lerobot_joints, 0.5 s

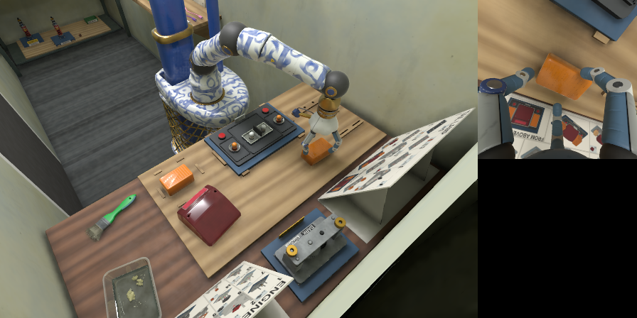R joints 11 46 36 65 -26 76 -64, 626 76 843, 0 0 -100, 8 100 0, 82, tips 0 -49 147, 42 24 147, -42 24 147. Torso joints 368. Base. Camera 961 -518 1574, -49 37 -79, 63 78 -2
{"j1.pos": 11.2, "j2.pos": 46.2, "j3.pos": 35.8, "j4.pos": 65.2, "j5.pos": -25.7, "j6.pos": 76.3, "j7.pos": -63.6, "grip.pos": 58, "thumb_x.pos": 0.0, "thumb_y.pos": -48.9, "thumb_z.pos": 147.0, "index_x.pos": 42.5, "index_y.pos": 24.4, "index_z.pos": 146.9, "middle_x.pos": -42.5, "middle_y.pos": 24.3, "middle_z.pos": 146.8, "t1.pos": 368.3, "forward.pos": 0.0, "left.pos": 0.0, "turn_left.pos": 0.0}

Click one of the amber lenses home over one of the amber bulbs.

{"j1.pos": 12.7, "j2.pos": 47.5, "j3.pos": 37.3, "j4.pos": 68.9, "j5.pos": -28.0, "j6.pos": 72.2, "j7.pos": -62.4, "grip.pos": 58, "thumb_x.pos": 0.0, "thumb_y.pos": -49.0, "thumb_z.pos": 147.0, "index_x.pos": 42.8, "index_y.pos": 24.6, "index_z.pos": 146.9, "middle_x.pos": -42.8, "middle_y.pos": 24.5, "middle_z.pos": 146.8, "t1.pos": 368.7, "forward.pos": -0.1, "left.pos": -0.1, "turn_left.pos": 0.0}
